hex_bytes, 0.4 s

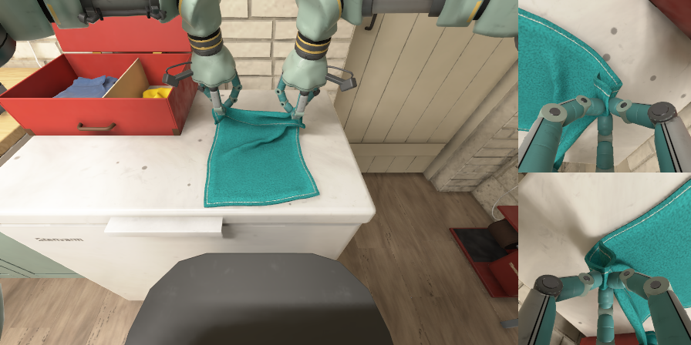R 86 301 470, -5 97 22, -87 6 -49, 5, tips 0 -11 143, 8 6 142, -9 7 143. L -88 299 484, 5 97 22, -87 -7 49, 5, tips 0 12 143, 8 -4 142, -9 -5 142. Base. Head 0 48. Camera 400, 0 75 66, 100 0 0

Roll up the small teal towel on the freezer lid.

7027639328857097E6EDA80080080080080080080080080071D89D92D77670D808EC68007EF7FA800800800800800800800800800800800
